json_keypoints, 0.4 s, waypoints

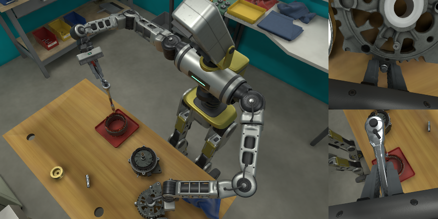R 367 -387 378, 11 64 -76, 99 -17 -1, 13. L 459 192 20, 3 -2 -100, -63 -78 0, 14. Base. Camera 656 381 1176, -39 -43 -82, -74 68 0
{"right": {"points": [354.5, -463.6, 469.7, 351.2, -384.1, 378.4, 383.5, -389.8, 378.2]}, "left": {"points": [456.1, 193.7, 140.3, 448.6, 178.4, 20.3, 470.2, 205.1, 20.4]}, "base": [0.0, 0.0, 0.000]}

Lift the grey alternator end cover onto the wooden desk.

{"right": {"points": [354.5, -464.8, 471.5, 357.1, -386.2, 380.3, 376.8, -389.5, 380.2]}, "left": {"points": [455.2, 194.6, 140.2, 443.0, 171.3, 20.3, 475.8, 212.1, 20.4]}, "base": [0.1, 0.1, 0.000]}
